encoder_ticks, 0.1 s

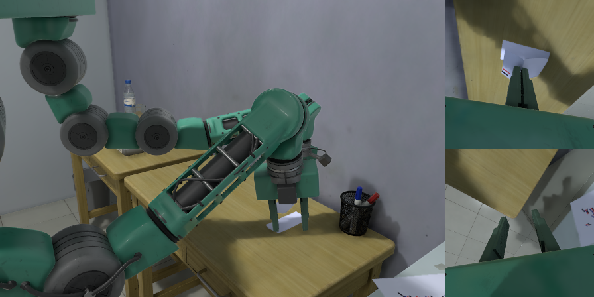R joints -19 -13 66 72 124 146 69, 470 -64 896, 20 11 -97, 94 -30 16, 45. L joints -1 19 55 28 135 127 73, 594 226 808, 0 0 -100, -89 -46 0, 1. Torso joints 189. Base. Camera 225 -639 1287, 17 92 -35, 98 -17 2
1833,1900,2796,2871,3460,3708,2829,45,2038,2261,2675,2367,3582,3496,2878,1,189,0,0,2048

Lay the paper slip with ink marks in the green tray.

1830,1901,2795,2872,3461,3707,2832,45,2040,2257,2678,2369,3580,3497,2875,0,189,-1,3,2050
